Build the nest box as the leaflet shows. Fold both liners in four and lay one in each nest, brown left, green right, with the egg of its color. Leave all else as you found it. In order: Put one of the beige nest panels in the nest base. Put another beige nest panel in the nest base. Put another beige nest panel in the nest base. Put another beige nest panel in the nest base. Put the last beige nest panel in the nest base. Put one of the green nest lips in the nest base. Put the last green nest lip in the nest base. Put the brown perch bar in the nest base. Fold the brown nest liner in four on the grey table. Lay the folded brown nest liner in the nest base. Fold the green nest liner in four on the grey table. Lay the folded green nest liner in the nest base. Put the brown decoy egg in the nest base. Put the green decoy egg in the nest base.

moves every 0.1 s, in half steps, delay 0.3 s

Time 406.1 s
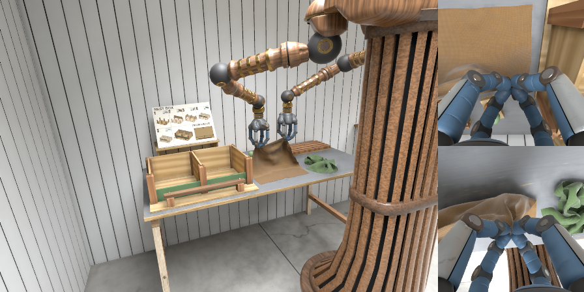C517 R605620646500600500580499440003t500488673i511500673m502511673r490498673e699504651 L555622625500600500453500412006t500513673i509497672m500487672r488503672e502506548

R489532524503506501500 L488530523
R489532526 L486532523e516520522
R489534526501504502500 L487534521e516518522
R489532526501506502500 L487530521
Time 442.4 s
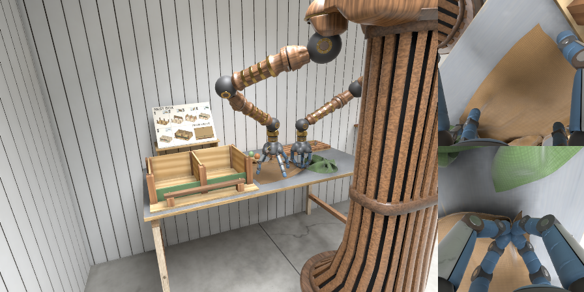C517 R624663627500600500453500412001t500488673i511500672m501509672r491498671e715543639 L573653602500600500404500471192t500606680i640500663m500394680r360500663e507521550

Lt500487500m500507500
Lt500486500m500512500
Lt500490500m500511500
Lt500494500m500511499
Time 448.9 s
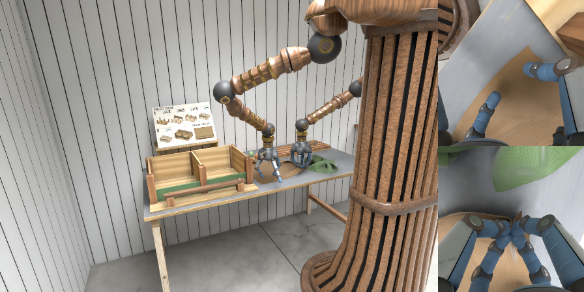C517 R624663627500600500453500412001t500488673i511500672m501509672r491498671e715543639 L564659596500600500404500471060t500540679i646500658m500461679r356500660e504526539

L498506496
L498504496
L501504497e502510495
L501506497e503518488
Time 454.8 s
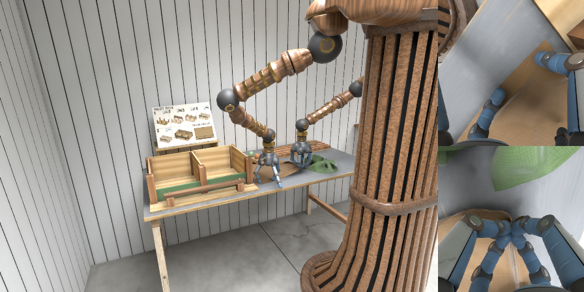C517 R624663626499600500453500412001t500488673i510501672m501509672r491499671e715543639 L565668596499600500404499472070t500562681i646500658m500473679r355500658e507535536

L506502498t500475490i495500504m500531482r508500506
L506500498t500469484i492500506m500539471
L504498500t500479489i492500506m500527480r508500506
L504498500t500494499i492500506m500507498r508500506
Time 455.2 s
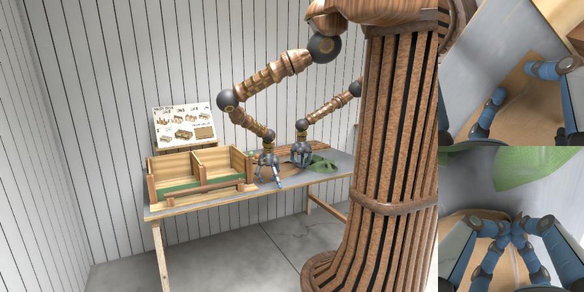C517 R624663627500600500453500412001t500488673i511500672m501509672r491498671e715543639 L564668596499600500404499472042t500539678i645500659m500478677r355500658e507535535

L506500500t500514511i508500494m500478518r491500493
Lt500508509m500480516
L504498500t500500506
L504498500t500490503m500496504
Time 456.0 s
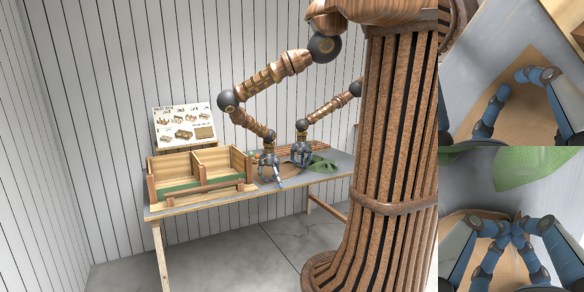C517 R624663627500600500453500412001t500488673i511500672m501509672r491498671e715543639 L566668596500600500404500472013t500519679i645500658m500486678r355500658e508536536

L506500500t500476483i492500506m500534472r508500506
L501498497t500502504i507500494m500497505r492500494
hold
Lt500500503m500500503
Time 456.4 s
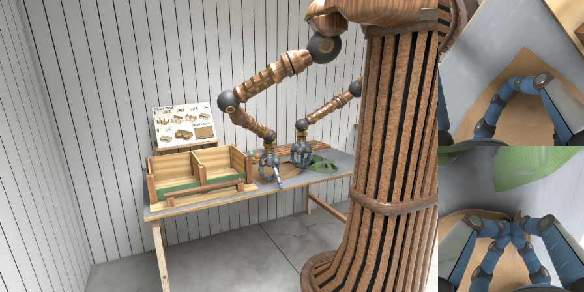C517 R624663627500600500453500412001t500488673i511500672m501509672r491498671e715543639 L566669596500600500404500472000t500507675i639500664m500494674r362500664e508537536

Lt500497501i503500497m500504503r497500497
Lt500495501m500505502
Lt500498500m500500501
L499508498t500504498m500487500
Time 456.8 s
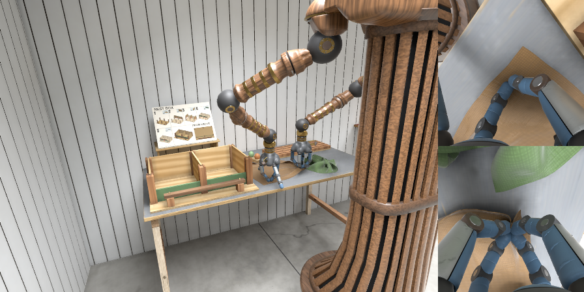C517 R624663627500600500453500412001t500488673i511500672m501509672r491498671e715543639 L567668596500600500404500472000t500508679i645500659m500492679r355500659e508536536

L500506500t500504497m500489499
L498500501m500492497
L497492503t500503500m500494498
L497486508m500497499
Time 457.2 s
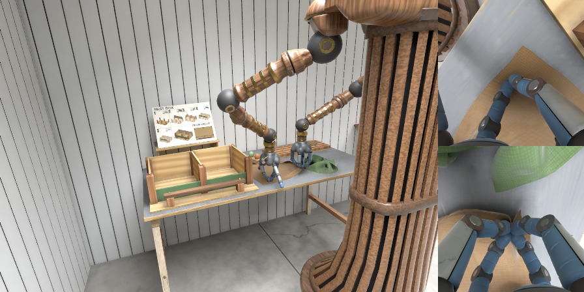C517 R624663627500600500453500412001t500488673i511500672m501509672r491498671e715543639 L567668596500600500404500472000t500509681i646500658m500493681r354500658e508536536

L495484513500498500500m500500501
L487488521m500502502
L482494525
L481498527
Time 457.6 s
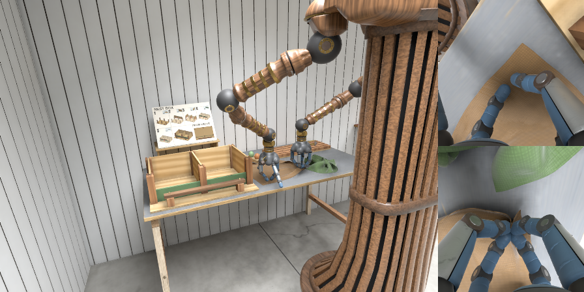C517 R624663627500600500453500412001t500488673i511500672m501509672r491498671e715543639 L566667597500600500404500472008t500513679i646500658m500485677r354500658e507535536

L482502525
L486506519
L490508513
L494510507
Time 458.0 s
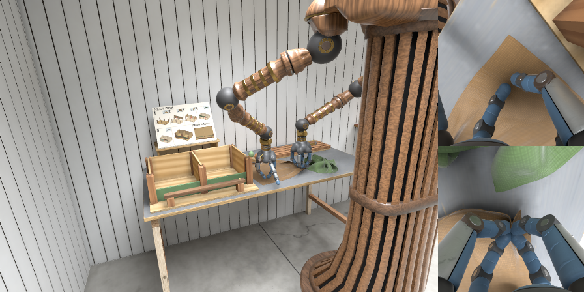C517 R624663627500600500453500412001t500488673i511500672m501509672r491498671e715543639 L562665603500600500404500471007t500513679i646500657m500487679r354500658e507533539

L497508503
L501504502
L500502500
L502502499
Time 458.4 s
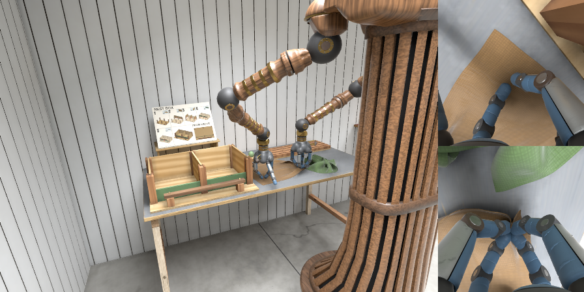C517 R624663627500600500453500412001t500488673i511500672m501509672r491498671e715543639 L559668606500600500404500471007t500513679i646500657m500487679r354500658e508534540

hold
hold
Lm499499500
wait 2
Lm499499501
Lt500501501
L502500499
hold
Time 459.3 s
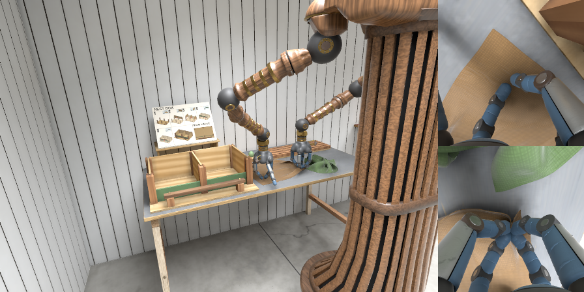C517 R624663627500600500453500412001t500488673i511500672m501509672r491498671e715543639 L559668606500600500404500471005t500512679i646500657m500488679r354500658e508534540

hold
Lm498498501
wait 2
Lt500502501
B498500500
Lm500498501 B489500500
B475500500
B460500500
B451500500
Lm502497502 B450500501
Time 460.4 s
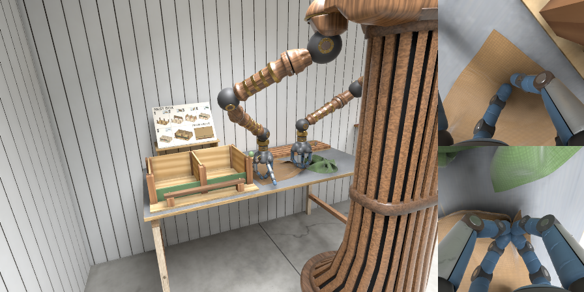C517 R624664626500600500453500412001t500488673i511500672m501509672r491498671e716543637 L559668606500600500404500471005t500512679i646500657m498488679r354500658e509534539

Lt500502501m502498501 B458500501
Lt500501500m501500500 B472500500
Lt500499499m500501499 B489500500
hold
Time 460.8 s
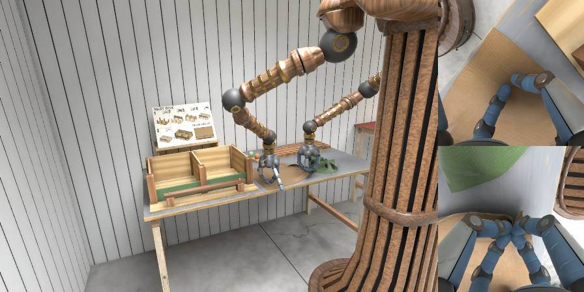C517 R631663606500600500453500412001t500488673i511500672m501509672r491498671e722543619 L565668586500600500404500471008t500514679i646500657m499486680r354500658e515534520

hold
Lm499500500
Lt500501501
Lm498498501
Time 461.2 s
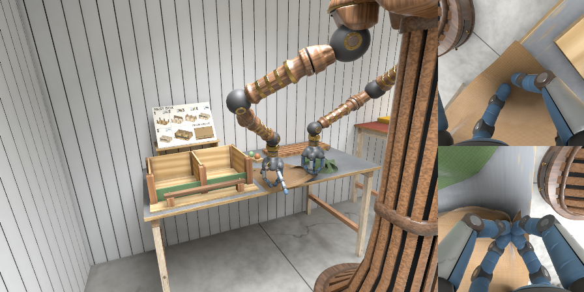C517 R632663599500600500453500412001t500488673i511500672m501509672r491498671e723543611 L567668579500600500404500471006t500513679i646500657m501487679r354500658e517535513

Lt500502501m499498501
Lt500501501m500499501
hold
hold
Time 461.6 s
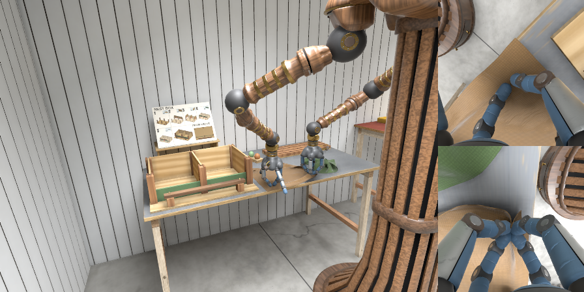C517 R632663600500600500453500412001t500488673i511500672m501509672r491498671e724543612 L567668580500600500404500471005t500512678i646500657m500488678r354500658e517534513

L502498499
hold
hold
L502496499
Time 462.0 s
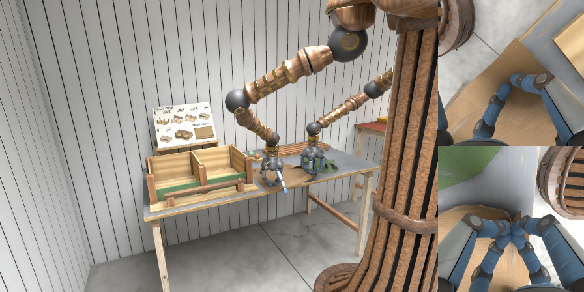C517 R632663600500600500453500412001t500488673i511500672m501509672r491498671e724543612 L567668579500600500404500471006t500512679i646500657m500487679r354500658e517534513

L501492502
L498490505
L493488509
L490488513
L486492519
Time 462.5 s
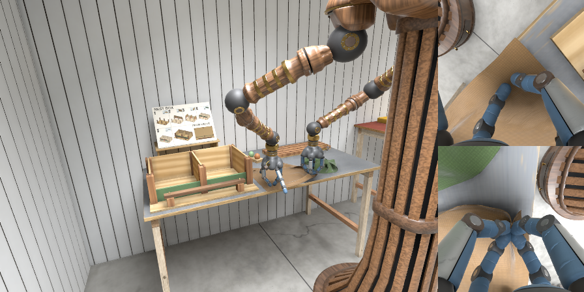C517 R632663600500600500453500412001t500488673i511500672m501509672r491498671e724543612 L567667580500600500404500471007t500513679i646500657m500487679r354500658e517534513

L485498521
L486502519
L488504514
L494506507
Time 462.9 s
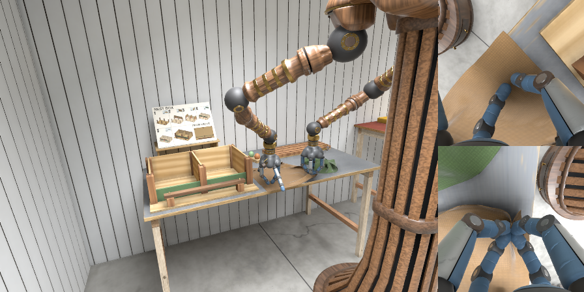C517 R632663600500600500453500412001t500488673i511500672m501509672r491498671e724543612 L564666583500600500404500471007t500513679i646500657m500487679r354500658e517532514

L498508501
L499506498
L502502499
hold
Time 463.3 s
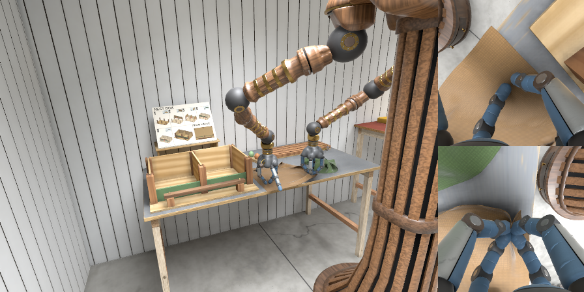C517 R632663600500600500453500412001t500488673i511500672m501509672r491498671e724543612 L561667586500600500404500471007t500513679i646500657m500487679r354500658e518533516

hold
L503500497t500500499
R503498497
R504498494 L504500494
R505498491 L504498490
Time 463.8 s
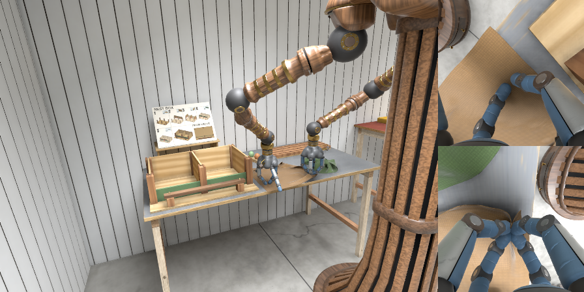C517 R632663600500600500453500412001t500488673i511500672m501509672r491498671e724543612 L561668586500600500404500471006t500513679i646500657m500487679r354500658e518533516

R506498489 L507498486t500501501
R505498487 L506498484
R505500485 L506500484
R505500485 L506500484
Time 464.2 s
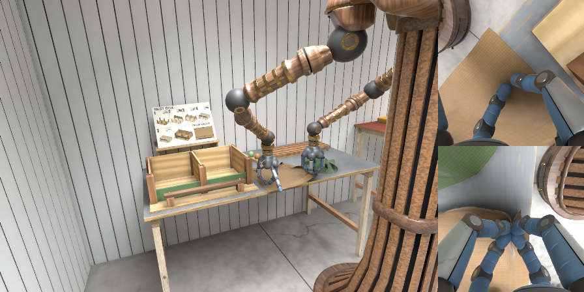C517 R633663599500600500453500412001t500488673i511500672m501509672r491498671e724543612 L562668585500600500404500471006t500512678i646500657m500487679r354500658e517534515

R506498484 L506500484
R506498484 L506500484
R506498484 L506500482
R505498487 L506500482
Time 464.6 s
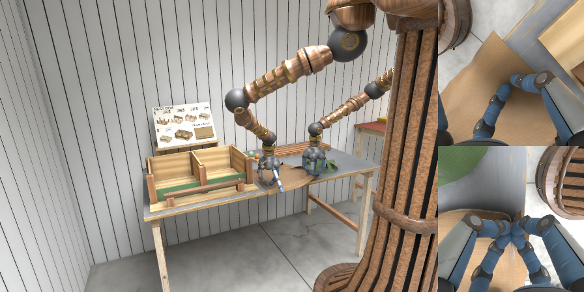C517 R633663596500600500453500412001t500488673i511500672m501509672r491498671e725544611 L563668582500600500404500471006t500512678i646500657m500487679r354500658e517534513

R505500485 L506500484t500501501
R506500484 L506500484
R506498484 L506500484
R505498487 L508500483t500502501e499498503
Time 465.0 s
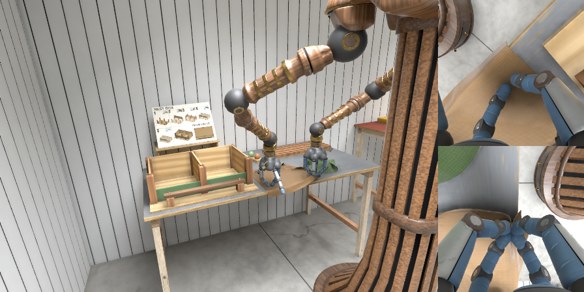C517 R634663593500600500453500412001t500488673i511500672m501509672r491498671e725544611 L564668578500600500404500471006t500512678i646500657m500487679r354500658e516534511

R506498484 L508500483
R506498484 L506500484
R505498487 L505500487
R505500491 L503500488t500503502
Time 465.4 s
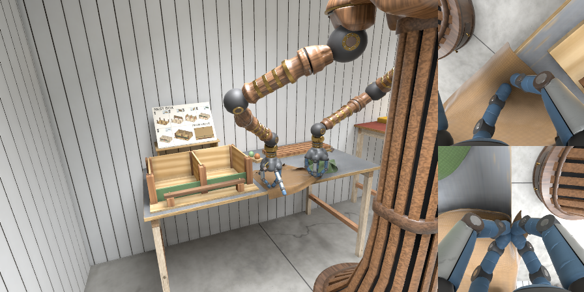C517 R635663590500600500453500412001t500488673i511500672m501509672r491498671e726545611 L565668575500600500404500471006t500512679i646500657m500487679r354500658e515534510

R504500494 L503500492
hold
L503502497t500503501
hold
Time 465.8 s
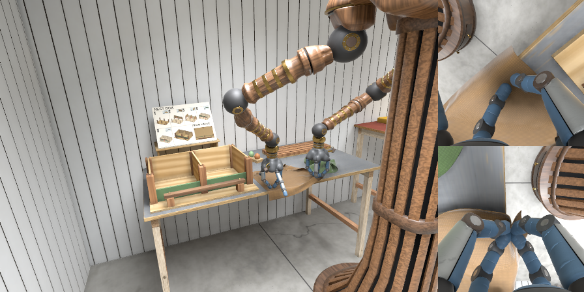C517 R636663587500600500453500412001t500488673i511500672m501509672r491498671e726546610 L565668573500600500404500471006t500512679i646500657m500487679r354500658e515533508

hold
L502500499
hold
hold
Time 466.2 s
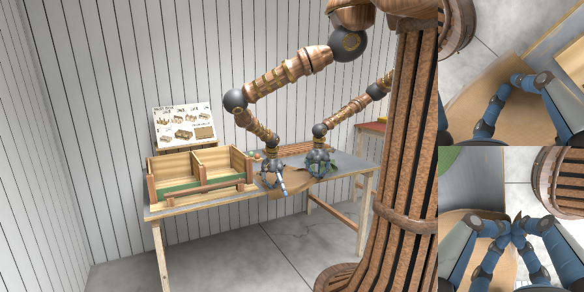C517 R636663587500600500453500412001t500488673i511500672m501509672r491498671e726546610 L565668573500600500404500471006t500512679i646500657m500487679r354500658e515533508

hold
Lt500503502
L502498499
L504492498
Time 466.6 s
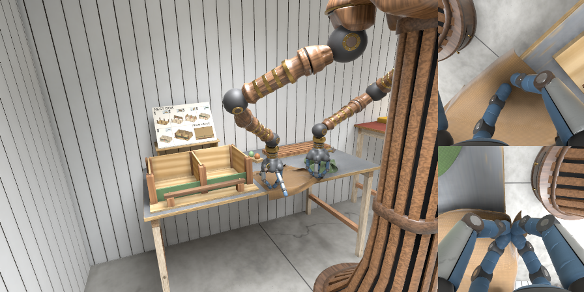C517 R636663587500600500453500412001t500488673i511500672m501509672r491498671e726546610 L566668573500600500404500471006t500513679i646500657m500487679r354500658e515533508

L503486497
L504478494t500500499
L507472491500502500500t500498499
L513468486t500498499
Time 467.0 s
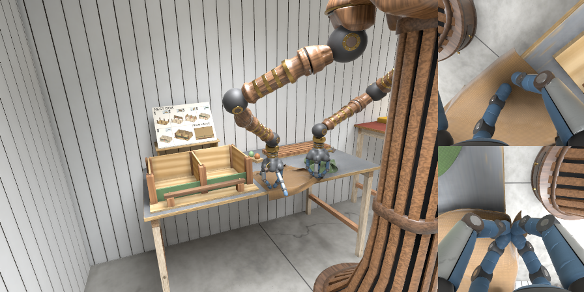C517 R636663587500600500453500412001t500488673i511500672m501509672r491498671e726546610 L566667572500600500404500471009t500515680i646500657m500487679r354500658e514533508

L517466478
L517466473
L518466471
L517470473
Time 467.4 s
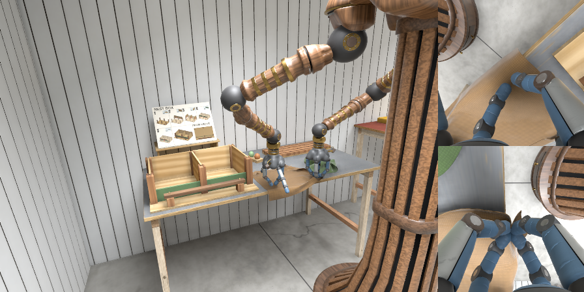C517 R636663587500600500453500412001t500488673i511500672m501509672r491498671e726546610 L567661570500600500404500472007t500513679i646500657m500487679r354500658e513530506

L513478479
L510486487
L506492493
hold
